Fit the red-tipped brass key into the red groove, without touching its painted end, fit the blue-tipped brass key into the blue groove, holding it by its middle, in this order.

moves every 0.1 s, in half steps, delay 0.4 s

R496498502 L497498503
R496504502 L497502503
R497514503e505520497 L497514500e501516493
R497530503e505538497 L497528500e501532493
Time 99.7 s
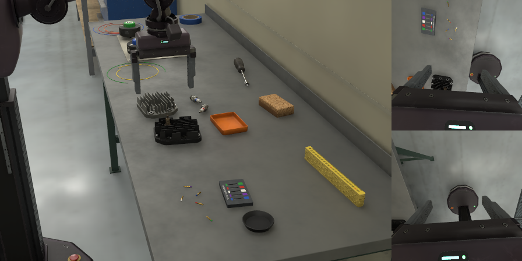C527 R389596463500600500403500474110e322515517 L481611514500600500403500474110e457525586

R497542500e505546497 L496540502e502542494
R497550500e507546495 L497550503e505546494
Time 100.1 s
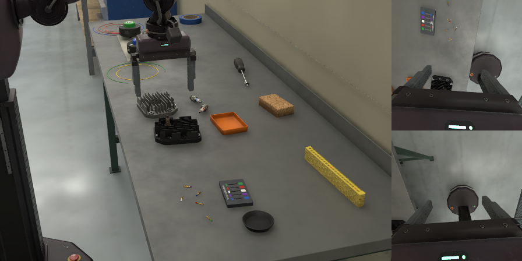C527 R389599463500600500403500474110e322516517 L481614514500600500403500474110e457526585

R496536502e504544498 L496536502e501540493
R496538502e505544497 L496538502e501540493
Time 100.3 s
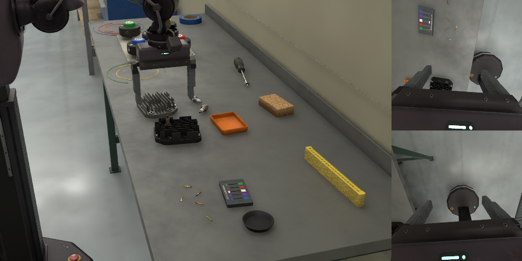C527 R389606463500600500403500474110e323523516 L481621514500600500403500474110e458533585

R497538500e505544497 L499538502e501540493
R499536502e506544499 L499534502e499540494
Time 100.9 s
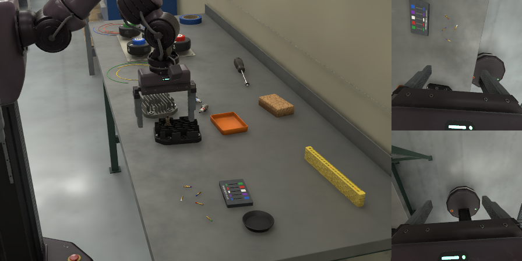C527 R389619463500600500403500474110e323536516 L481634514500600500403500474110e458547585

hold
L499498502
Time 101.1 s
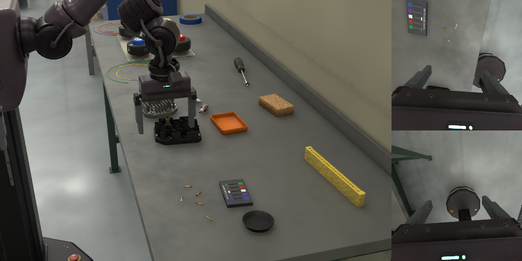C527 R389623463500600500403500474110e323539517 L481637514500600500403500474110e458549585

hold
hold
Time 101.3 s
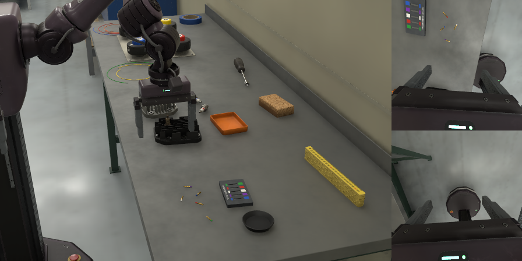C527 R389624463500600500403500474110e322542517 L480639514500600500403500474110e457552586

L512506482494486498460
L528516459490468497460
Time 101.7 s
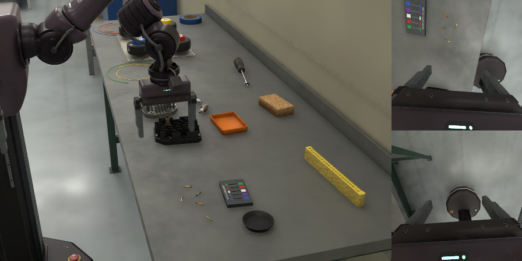C527 R389624463500600500403500474110e322542517 L481639514500600500403500474110e457552585

L558558423481440485460
L552562429481440485460
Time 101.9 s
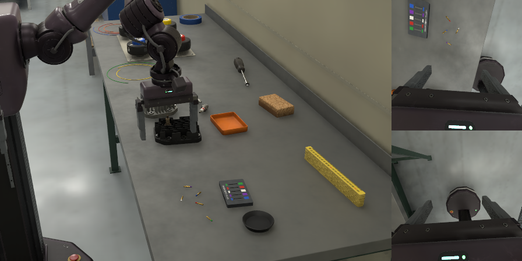C527 R389624463500600500403500474110e322542517 L484640510501600496407500463109e459554583

L542564442484444485460
L531564456489452486460
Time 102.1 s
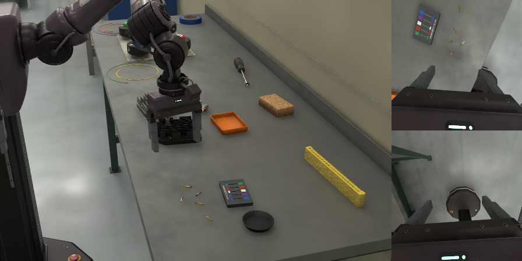C527 R389624463500600500403500474110e322542517 L490646501506599492417500445080e462558578

L517550473492466488467
L509534486494478492500
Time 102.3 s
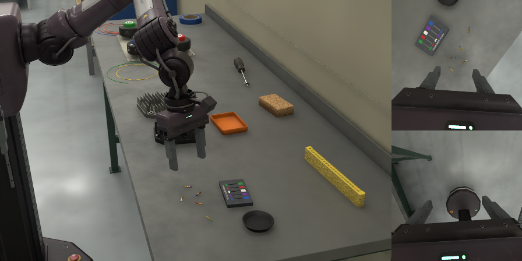C527 R389624463500600500403500474110e322542517 L496653493514598488432500427062e465562571

L501516496497488495500
hold
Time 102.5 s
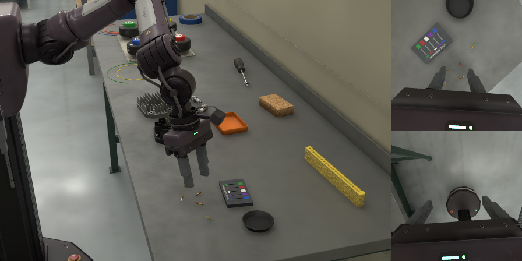C527 R389624463500600500403500474110e322542517 L500660488521597487447500415033e466566565

hold
hold
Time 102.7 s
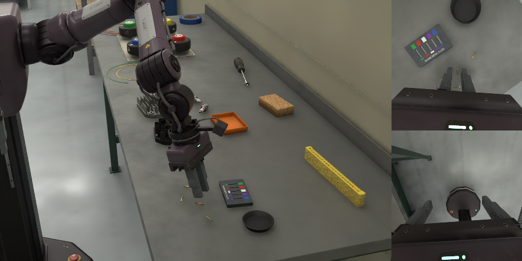C527 R389624463500600500403500474110e322542517 L502665486525596487454500411014e466568562

hold
hold
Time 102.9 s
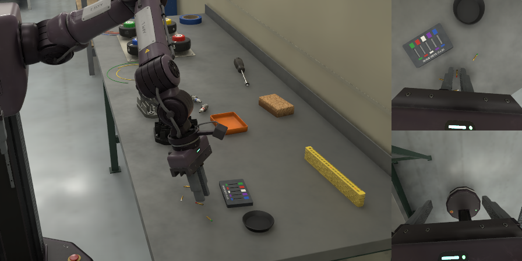C527 R389624463500600500403500474110e322542517 L502665486526596488456500410014e466568562

L497496503
L496494505
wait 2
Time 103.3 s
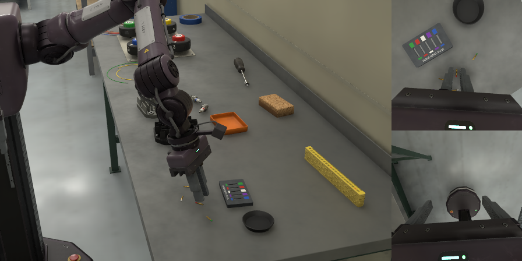C527 R389624463500600500403500474110e322542517 L502665486526596487456500410014e466568562

hold
L498512499
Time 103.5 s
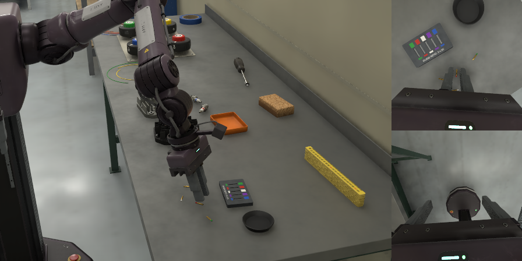C527 R389624463500600500403500474110e322542517 L501665486526596487456500410014e466568562

L498526499
L498522499
L499510502
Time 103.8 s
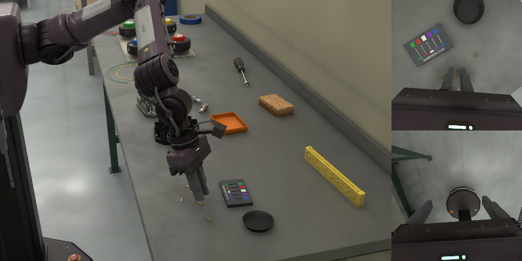C527 R389624463500600500403500474110e322542517 L501665486526596487456500410014e466568562

hold
L497500503500500500486
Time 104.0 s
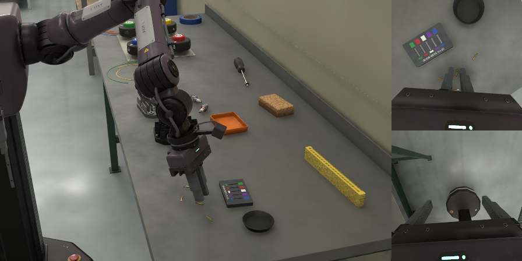C527 R389624463500600500403500474110e322542517 L501667486526596487456500410014e466569561

hold
hold
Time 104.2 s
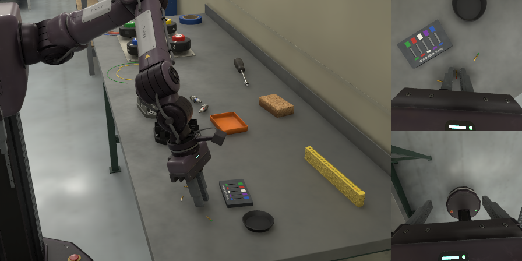C527 R389624463500600500403500474110e322542517 L502669486526596488456500410014e466570561

hold
L497500503
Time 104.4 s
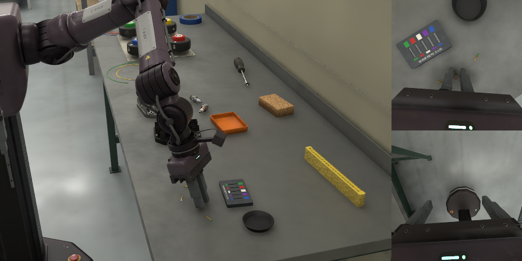C527 R389624463500600500403500474110e322542517 L502669486526596487456500410014e467570561

hold
R499500502
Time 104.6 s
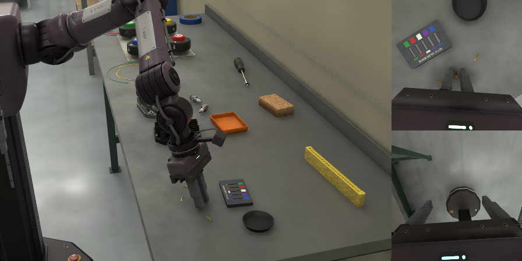C527 R389624463500600500403500474110e322542517 L502669486526596487456500410014e467570561

hold
hold
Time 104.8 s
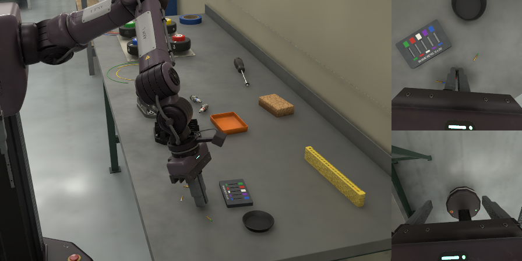C527 R389624463500600500403500474110e322542517 L501669486526596487456500410002e467570560

hold
L497490503
L497482503500502500500
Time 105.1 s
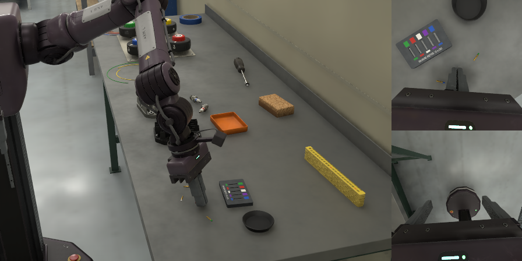C527 R389624463500600500403500474110e323542517 L501669486526596487456500410001e467570561

L499480502498518499500e507508516
L502482504500536500500
L507480511500556500500
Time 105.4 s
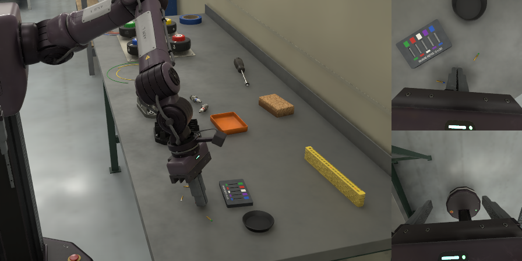C527 R389624463500600500403500474110e323542517 L501669486526596488456500410001e467569561

L510476513500570500500
L511480514500576500500
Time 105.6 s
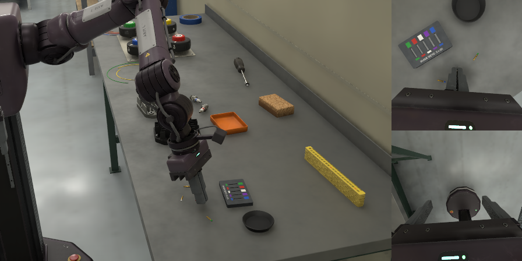C527 R389624463500600500403500474110e322542517 L502667486526596486451500413001e467570563

L514482514500576500500
L516486515500576500500
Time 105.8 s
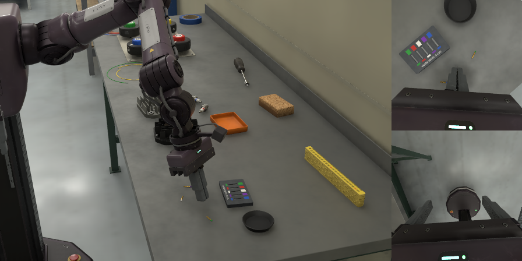C527 R389624463500600500403500474110e322542517 L502666486523596483439500420001e468570565

L517488517500576500500
L518492520500578500500
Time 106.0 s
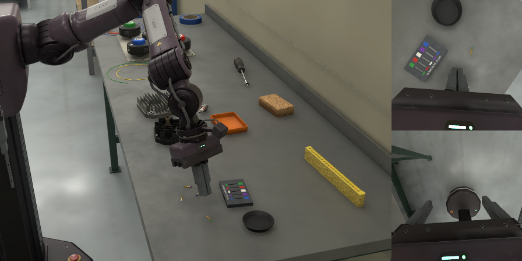C527 R389624463500600500403500474110e322542517 L504663488515596475415500447001e469570572

L518494520498578499500
L518496520498576499500
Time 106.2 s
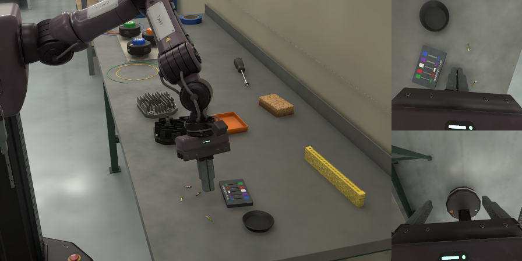C527 R389624463500600500403500474110e322542517 L506662490507596472404500473001e469570575

L518498520500576500500
L518502520501576498500
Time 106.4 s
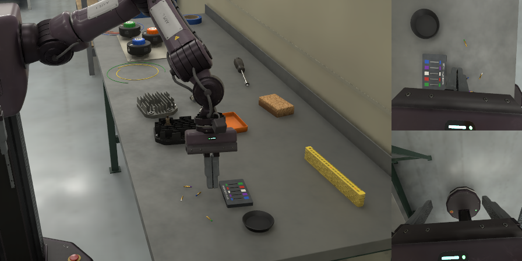C527 R389624463500600500403500474110e322542517 L508661491499596471400499503001e469569574

L519504518500576497500
L517506517498576499500
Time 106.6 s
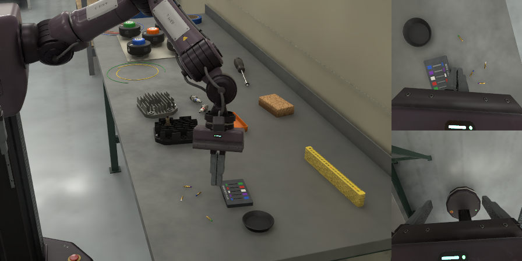C527 R389624463500600500403500474110e322542517 L511661493491596472405500531001e468568571

L515508517500576500500
L511510514500568500500
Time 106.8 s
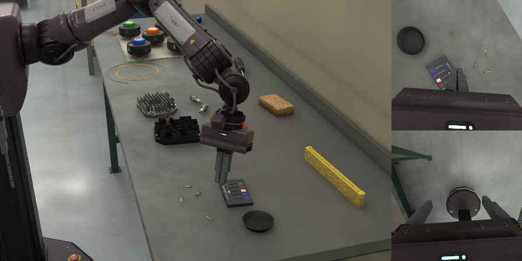C527 R389624463500600500403500474110e322542517 L513661495483596476418500557001e467568565

L508512512500558500500
L502510510500542500500
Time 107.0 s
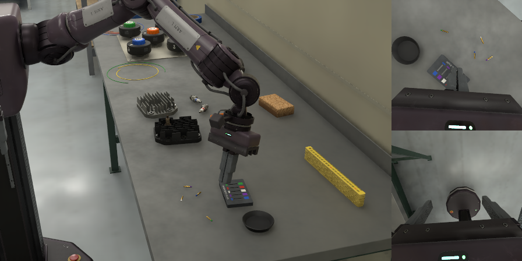C527 R389624463500600500403500474110e322542517 L515662497477596482438500579001e466570559

L501506506498528499500
L499500504498514499500
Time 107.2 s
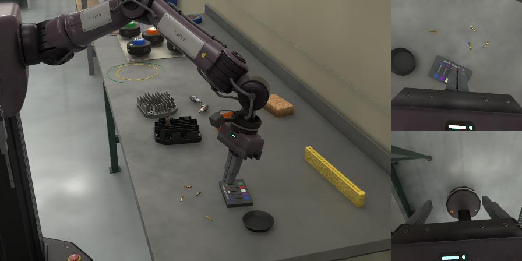C527 R389624463500600500403500474110e322542517 L517663498473596489462500592001e465573554

hold
hold
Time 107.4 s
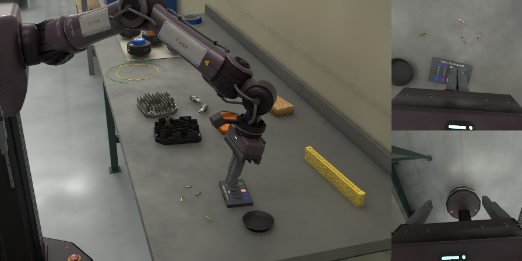C527 R389624463500600500403500474110e322542517 L518665499471596494478499598001e465575550

hold
L497502500
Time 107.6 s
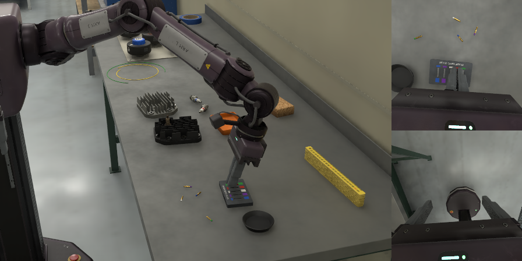C527 R389624463500600500403500474110e322542517 L518665499471596495484500599001e465576550

L497506500
L497506503
L497502503500500500510
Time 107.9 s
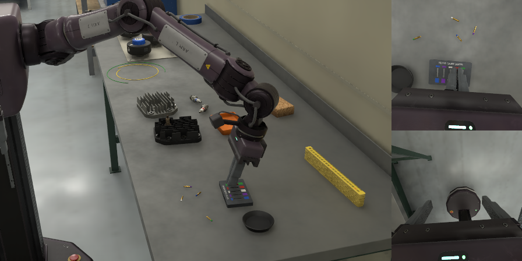C527 R389624463500600500403500474110e322542517 L518665500471596495485500599001e465576549

L496500502500500500507
hold
